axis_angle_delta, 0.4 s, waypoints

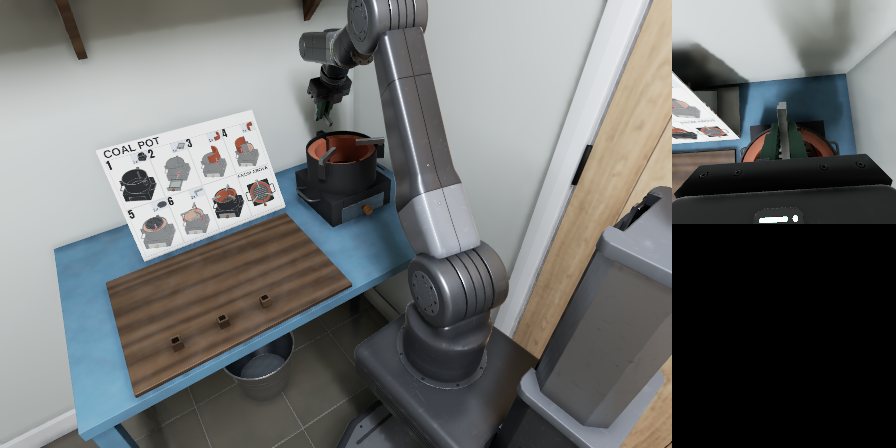R 729 -225 1011, 43 -3 -90, -7 -100 -1, 12. Base. Camera -175 407 1473, 63 -46 -62, -61 -79 -3

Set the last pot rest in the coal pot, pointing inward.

position: -0.1 0.0 -1.0; rotation: 0.29 -0.94 0.19 0.1; gripper: 0.0
base: 0.0 0.0 0.0
